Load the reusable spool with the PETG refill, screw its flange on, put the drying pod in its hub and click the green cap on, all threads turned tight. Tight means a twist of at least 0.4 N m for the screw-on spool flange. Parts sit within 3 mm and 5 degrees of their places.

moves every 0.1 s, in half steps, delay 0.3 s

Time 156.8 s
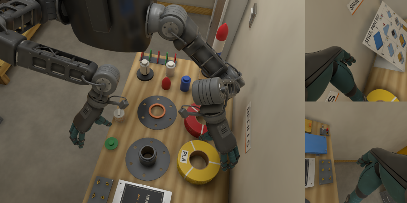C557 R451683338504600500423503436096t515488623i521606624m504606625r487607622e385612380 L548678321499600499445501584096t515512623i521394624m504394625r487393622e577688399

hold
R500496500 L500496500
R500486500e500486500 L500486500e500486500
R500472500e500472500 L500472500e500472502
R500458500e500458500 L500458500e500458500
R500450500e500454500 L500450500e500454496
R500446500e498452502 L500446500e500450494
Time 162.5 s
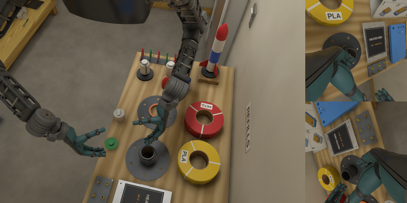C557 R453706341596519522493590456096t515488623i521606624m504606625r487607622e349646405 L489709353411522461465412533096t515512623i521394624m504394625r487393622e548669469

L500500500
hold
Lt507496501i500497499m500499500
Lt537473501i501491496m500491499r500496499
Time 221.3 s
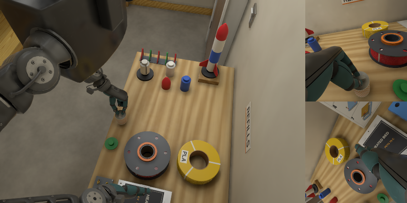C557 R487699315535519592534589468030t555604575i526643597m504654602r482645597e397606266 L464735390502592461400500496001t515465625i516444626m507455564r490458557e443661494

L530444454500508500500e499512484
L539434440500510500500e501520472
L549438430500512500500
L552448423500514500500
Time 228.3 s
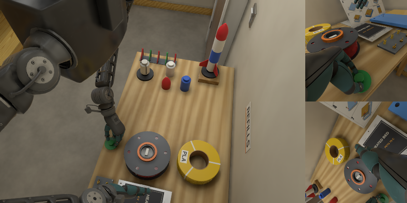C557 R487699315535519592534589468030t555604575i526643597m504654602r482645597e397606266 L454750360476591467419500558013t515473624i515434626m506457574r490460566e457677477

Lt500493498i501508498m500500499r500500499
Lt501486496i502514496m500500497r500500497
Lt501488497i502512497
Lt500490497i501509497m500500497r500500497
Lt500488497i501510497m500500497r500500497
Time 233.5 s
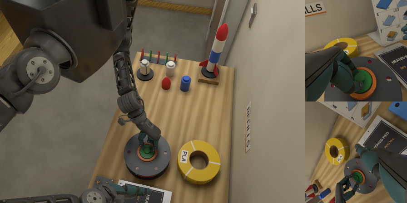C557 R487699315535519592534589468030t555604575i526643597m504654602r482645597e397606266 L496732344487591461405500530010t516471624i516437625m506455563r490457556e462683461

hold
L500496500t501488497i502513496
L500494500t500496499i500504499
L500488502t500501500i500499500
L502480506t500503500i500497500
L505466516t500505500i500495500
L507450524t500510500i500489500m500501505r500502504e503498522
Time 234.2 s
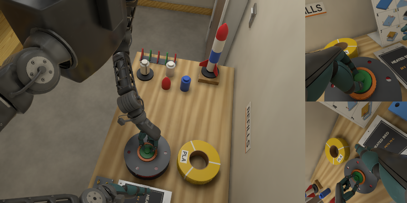C557 R487699315535519592534589468030t555604575i526643597m504654602r482645597e397606266 L496731344487591461405500530011t515472624i515436625m506455562r490457556e462682461

L507430528i500490500m500502507r500503506e501496524
L509418530t500506500m500502508r500502508e499496522
L509414530m500500506e507498520
L509420528m500500505r500500504e529504517
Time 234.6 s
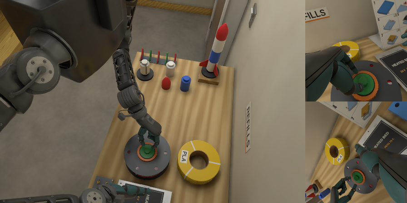C557 R487699315535519592534589468030t555604575i526643597m504654602r482645597e397606266 L497723348487591460405500530021t515479624i516429625m506456565r490459558e462682465

L509438520e529504511
L505460514r500500502e514502505
L502480508e502500502
hold
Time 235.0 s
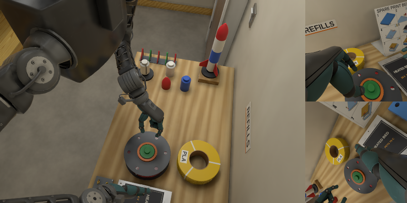C557 R487699315535519592534589468030t555604575i526643597m504654602r482645597e397606266 L499704354487591460405500530027t515483624i516424625m506457573r490460565e466682469

hold
hold
hold
hold
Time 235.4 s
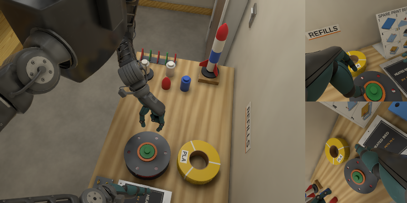C557 R487699315535519592534589468030t555604575i526643597m504654602r482645597e397606266 L499702355487591461405500530027t515483624i516424625m506457574r490460566e466682469

hold
hold
hold
hold
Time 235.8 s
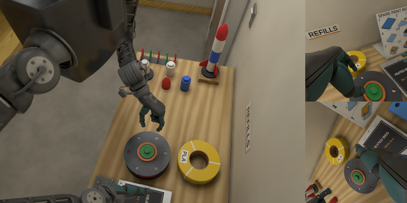C557 R487699315535519592534589468030t555604575i526643597m504654602r482645597e397606266 L499702355487591461405500530027t515483624i516424625m506457574r490460566e466682469

hold
hold
hold
hold
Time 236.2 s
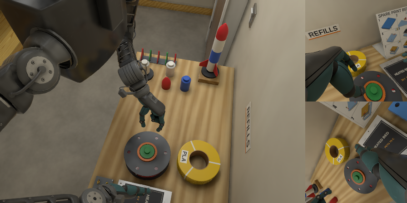C557 R487699315535519592534589468030t555604575i526643597m504654602r482645597e397606266 L499702355487591461405500530027t515483624i516424625m506457574r490460566e466682469

done
